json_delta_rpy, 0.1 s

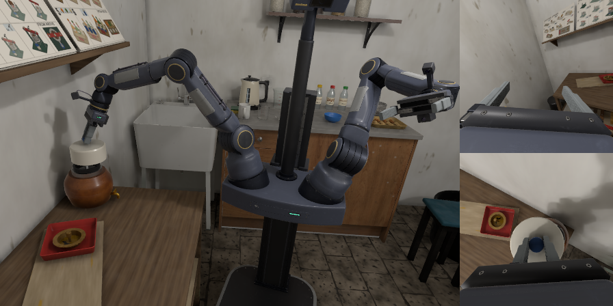R 232 -746 293, 33 -28 -90, -66 -75 0, 29. L 320 282 567, 83 -55 -7, -53 -74 -41, 110. Base. Camera 1146 65 756, -88 -24 -41, -28 96 6

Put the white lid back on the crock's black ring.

{"right": {"position": {"x": -7.3, "y": -12.7, "z": -9.2}, "rotation": {"roll": 0.1, "pitch": 0.2, "yaw": -1.8}, "grip": 0.01}}
